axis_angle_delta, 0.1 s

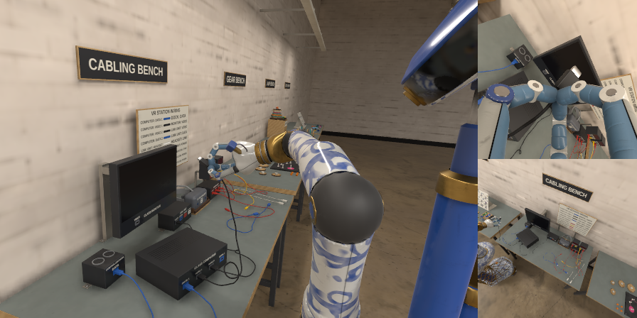R 409 -172 479, 93 -2 -37, 17 -86 48, 0, tips 0 -8 133, 5 4 131, -7 7 134. Base. Camera 91 543 702, 30 -92 -24, -94 -32 6

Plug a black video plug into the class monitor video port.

position: 2.2 -3.7 -2.6; rotation: -0.01 0.97 -0.25 3.9; gripper: 2.5; thumb: 0.0 2.3 -2.2; index: -2.4 -1.5 -2.8; middle: 2.7 -1.8 -3.5
base: 0.0 0.0 0.0
